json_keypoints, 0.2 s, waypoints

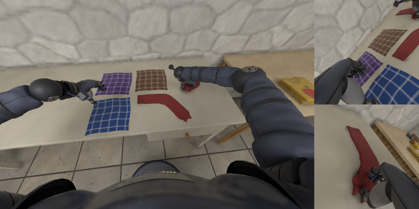R 665 -265 816, 0 -1 -100, 50 -87 1, 22, tips 17 40 120, 21 72 125, 4 82 124, -12 87 122, -28 89 109. L 497 262 972, 13 -5 -99, -93 34 -14, 69, tips 15 -4 124, 21 -89 125, 4 -89 125, -12 -89 122, -27 -90 109. Base. Head -5 55. Camera 122 -6 1395, 57 -5 -82, -9 -100 0
{"right": {"points": [664.6, -263.6, 935.8, 654.6, -246.7, 815.5, 675.6, -283.2, 816.0], "thumb": [17.3, 39.6, 119.6], "index": [20.5, 71.7, 124.7], "middle": [4.0, 81.7, 124.1], "ring": [-12.4, 87.0, 121.7], "little": [-27.9, 88.7, 109.2]}, "left": {"points": [480.7, 267.5, 1090.7, 455.1, 276.7, 965.6, 538.4, 246.6, 978.3], "thumb": [15.0, -4.4, 124.4], "index": [21.0, -88.7, 125.1], "middle": [3.6, -89.0, 125.2], "ring": [-12.5, -89.3, 121.5], "little": [-27.1, -90.3, 108.8]}, "base": [0.0, 0.0, 0.000], "head": [-0.088, 0.959]}

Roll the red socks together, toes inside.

{"right": {"points": [663.0, -260.6, 935.6, 650.8, -240.4, 815.2, 676.2, -284.1, 815.9], "thumb": [15.7, 27.0, 122.4], "index": [20.5, 74.6, 124.8], "middle": [3.9, 79.5, 124.7], "ring": [-12.4, 82.9, 121.7], "little": [-28.0, 86.5, 109.5]}, "left": {"points": [480.6, 267.6, 1090.8, 455.0, 276.8, 965.6, 538.4, 246.7, 978.4], "thumb": [15.0, -4.1, 124.4], "index": [21.0, -88.3, 125.1], "middle": [3.7, -89.2, 125.2], "ring": [-12.4, -89.5, 121.6], "little": [-27.1, -91.1, 108.8]}}
